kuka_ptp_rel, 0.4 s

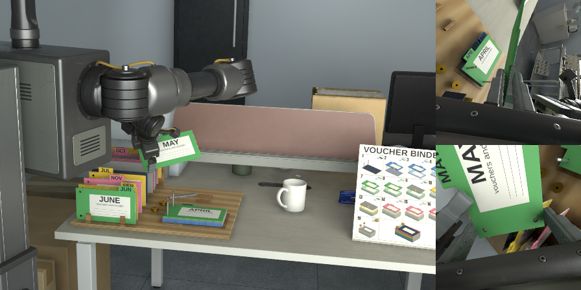R joints 91 20 -109 120 -45 -47 35, 531 -20 963, 59 41 -70, -42 -59 -69, 104. L joints 81 25 -94 84 -30 23 -60, 589 -21 1000, -1 -86 -52, -59 -41 70, 14. Torso joints 766. Base. Camera -981 -974 1489, 87 41 -27, 43 -90 3

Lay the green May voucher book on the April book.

R: PTP_REL {A1 0.37, A2 -0.46, A3 -0.06, A4 -0.28, A5 -1.27, A6 0.74, A7 1.71}
R: GRIP(95.0)
L: PTP_REL {A1 2.05, A2 3.72, A3 -0.06, A4 2.89, A5 -1.76, A6 1.20, A7 -0.38}
